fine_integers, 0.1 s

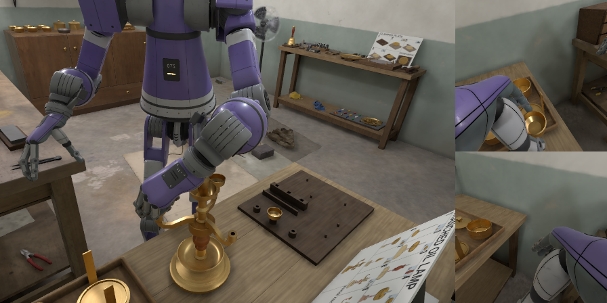R 358 -242 926, 26 33 -91, 79 -62 0, 96, tips 15 -12 123, 21 106 124, 4 106 125, -13 107 122. L 524 56 957, -32 -22 -92, -65 76 4, 30, tips 14 -16 124, 15 -78 126, 6 -44 74, -10 -40 66. Base. Camera 1003 184 1365, -87 1 -49, -2 100 7
35801,-24205,92625,-26009,-12663,-5797,9600,1498,-1204,12307,2111,10565,12424,396,10633,12532,-1253,10669,12162,52434,5603,95742,9664,-25788,1386,3015,1448,-1588,12436,1492,-7831,12566,615,-4376,7374,-1002,-4021,6567,0,0,0

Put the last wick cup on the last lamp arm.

35799,-24185,92656,-26007,-12636,-5821,9600,1492,-1200,12307,2112,10562,12425,393,10631,12533,-1256,10666,12164,52557,5699,96043,9663,-25788,1387,3095,1453,-1481,12437,1493,-7940,12567,616,-4380,7395,-1014,-4015,6608,6,0,-1
